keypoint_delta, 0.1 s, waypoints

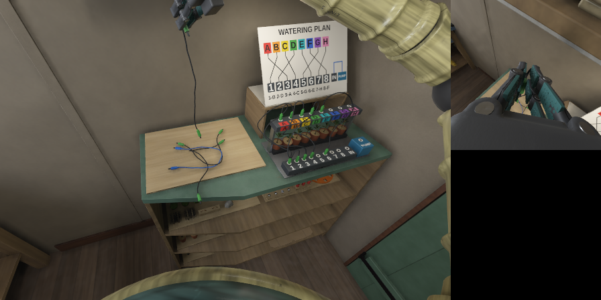R -103 108 578, -56 58 60, 73 1 68, 10. Base. Camera 1520, 0 70 72, 100 0 0

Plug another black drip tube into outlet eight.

R499501500508500507494500494 B500500500
